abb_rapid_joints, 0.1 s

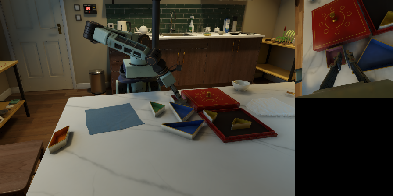R joints 58 75 77 124 121 -45 -39, 409 156 44, -6 55 -84, 100 -1 -7, 17. Torso joints 276. Base. Camera 1358 -216 477, -90 18 -40, 20 98 0
MoveAbsJ [57.8,74.7,77.1,123.6,121.0,-45.0,-39.1], vmax, fine, tool0;
g_MoveTo 17.0;
Set_torso [276.5];
Set_base [0.0,0.0,0.0];

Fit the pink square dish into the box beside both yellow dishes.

MoveAbsJ [56.4,75.1,75.4,123.8,119.3,-43.1,-37.9], vmax, fine, tool0;
Set_base [-0.1,0.0,0.0];
